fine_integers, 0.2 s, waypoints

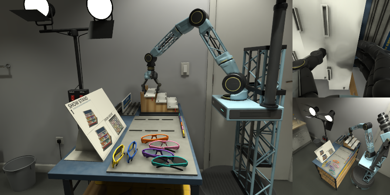R 640 -279 164, 2 -1 -100, 100 -1 2, 81, tips 0 -54 176, 30 51 178, 0 51 178, -30 51 178. Base. Camera 527 1260 452, 10 -97 -22, -100 -9 -3
63955,-27919,16425,22218,21974,138,8146,0,-5393,17566,3034,5081,17812,0,5083,17807,-3034,5086,17794,0,0,0

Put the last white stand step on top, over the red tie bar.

64012,-27898,16444,22271,21973,102,9497,0,-6193,17566,3034,5881,17812,0,5883,17807,-3034,5886,17794,0,0,-11
